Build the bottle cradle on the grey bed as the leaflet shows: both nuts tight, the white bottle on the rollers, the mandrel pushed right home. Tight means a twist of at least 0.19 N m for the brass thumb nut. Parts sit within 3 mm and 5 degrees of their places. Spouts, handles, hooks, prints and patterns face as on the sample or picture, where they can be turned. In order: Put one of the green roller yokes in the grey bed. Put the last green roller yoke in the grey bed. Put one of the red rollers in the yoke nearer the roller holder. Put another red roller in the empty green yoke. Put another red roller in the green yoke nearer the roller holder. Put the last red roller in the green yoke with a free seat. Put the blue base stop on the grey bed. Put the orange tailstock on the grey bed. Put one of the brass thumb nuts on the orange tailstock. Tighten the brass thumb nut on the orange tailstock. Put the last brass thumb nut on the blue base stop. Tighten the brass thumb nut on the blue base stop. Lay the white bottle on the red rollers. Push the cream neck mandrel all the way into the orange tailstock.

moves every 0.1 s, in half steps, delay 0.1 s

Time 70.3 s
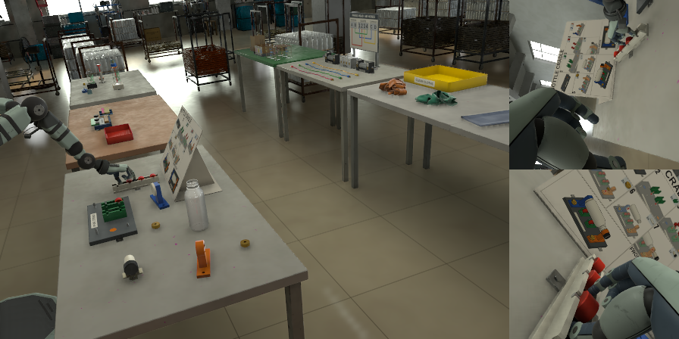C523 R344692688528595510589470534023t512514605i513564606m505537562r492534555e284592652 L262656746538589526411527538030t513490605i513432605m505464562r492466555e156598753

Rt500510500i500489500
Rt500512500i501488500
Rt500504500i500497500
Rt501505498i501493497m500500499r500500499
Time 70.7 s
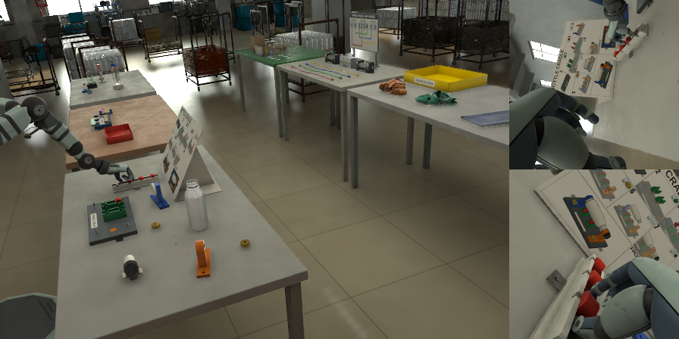C523 R344692688528595510589470534013t512521605i512557607m505537562r492534555e284592652 L262656746538589526411527538030t513490605i513432605m505464562r492466555e156598753

Rt501510496i502487495m500500497r500500497
Rt502514495i503484494
Ri502485496m500500497
Rt501515496m500500497r500500498
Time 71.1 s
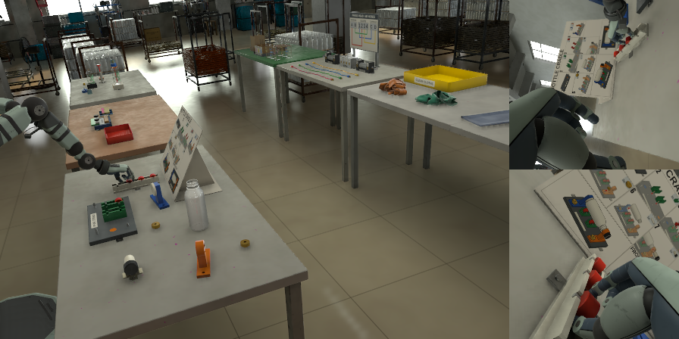C523 R344692688528595510589470534013t513521604i513556605m505537560r492534553e284592652 L262656746538589526411527538030t513490605i513432605m505464562r492466555e156598753

Rr500500498
Rt501514497m500500497r500500498
hold
R499494496i502484495m500500497r500500498
R499486496
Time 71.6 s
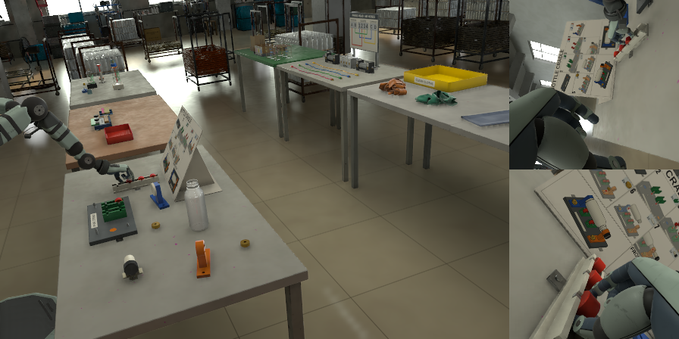C523 R344692688528595510589470534012t513522604i512556606m506537556r492534551e284592652 L262656746538589526411527538030t513490605i513432605m505464562r492466555e156598753

R499472498
R499452498t501514496m500501498r500501498
R500434494
R502424487
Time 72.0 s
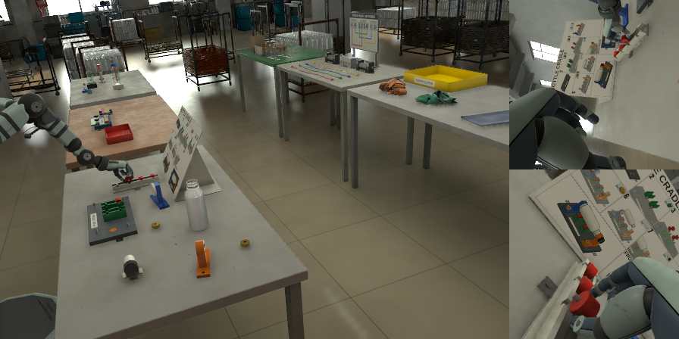C523 R344686688528595510589470534013t512521604i512556605m506537554r492534549e282587651 L262656746538589526411527538030t513490605i513432605m505464562r492466555e156598753

R505428471
R507442449r500501499
R510462427
R514482407
